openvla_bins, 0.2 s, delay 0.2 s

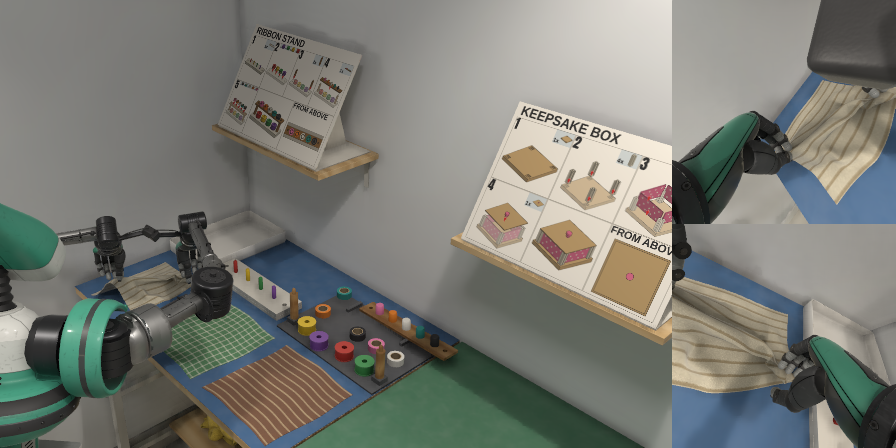R -426 149 2115, 3 94 34, -37 -31 88, 30, tips 15 24 124, 21 69 125, 4 70 126, -12 70 122, -28 71 109. L -594 142 2028, -1 88 47, 34 45 -83, 0, tips 15 -44 124, 21 -58 125, 4 -56 125, -13 -52 122, -27 -54 109. Base. Camera 1165, 1 -88 -47

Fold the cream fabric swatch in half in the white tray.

128 129 126 128 128 128 79 128 128 128 128 128 128 128 128 128 128 128 128 128 128 128 127 128 129 132 130 125 1 128 128 128 128 128 128 128 128 128 128 128 128 128 128 128 128 128 128
